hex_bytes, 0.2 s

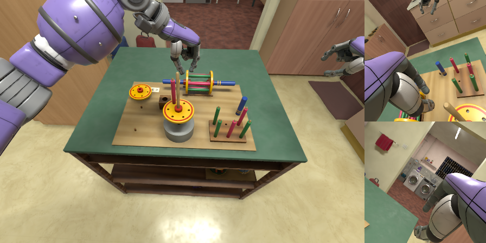R 437 274 416, -12 82 56, -17 -57 80, 17, tips 15 24 124, 15 69 125, 6 44 74, -10 40 66. L 14 277 399, 7 100 -3, -93 5 -35, 4, tips 15 -33 124, 16 -61 126, 7 -43 70, -10 -42 62. Base. Head 3 53. Camera 549, 0 80 60, 100 0 0

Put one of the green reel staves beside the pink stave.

800800800800800800D078008008008008008008008008008008008008786B98E67FC7CE65BF3C8008008008008008008007F581380080380F800800800800800
